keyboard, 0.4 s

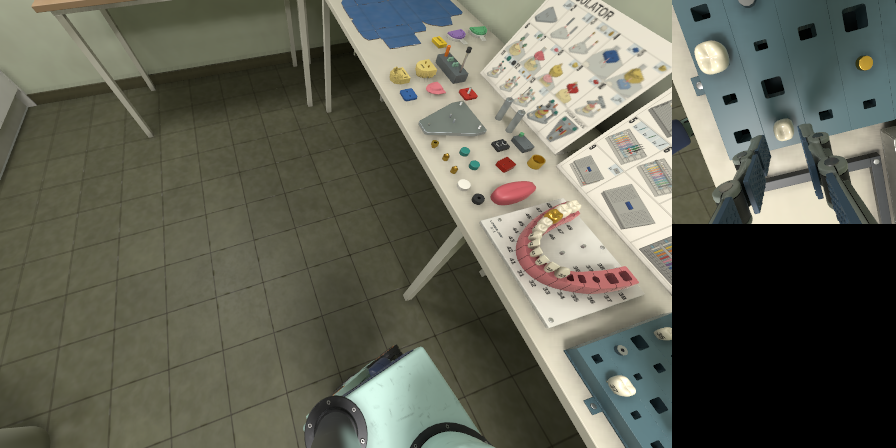R 584 517 -86, -1 100 0, 96 1 28, 31. Base. Camera 615, 0 87 49, 100 0 0

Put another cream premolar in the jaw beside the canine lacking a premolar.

> f6
